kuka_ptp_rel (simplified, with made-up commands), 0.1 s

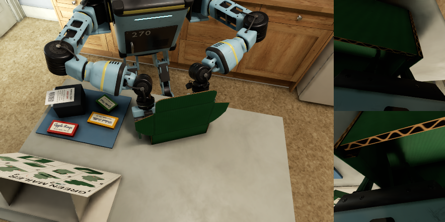R joints 119 29 -103 99 62 -69 77, 602 -118 916, 49 0 -87, -1 100 0, 78. L joints 123 28 -109 101 63 -67 82, 589 109 915, 49 0 -87, 0 100 0, 50. Torso joints 418. Base. Camera 1065 -201 1714, -56 18 -81, 26 97 3

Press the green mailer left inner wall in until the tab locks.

R: PTP_REL {A1 0.64, A2 0.57, A3 0.44, A4 1.22, A5 0.46, A6 -0.85, A7 0.18}
L: PTP_REL {A1 0.59, A2 0.49, A3 0.38, A4 1.16, A5 0.37, A6 -0.75, A7 0.24}
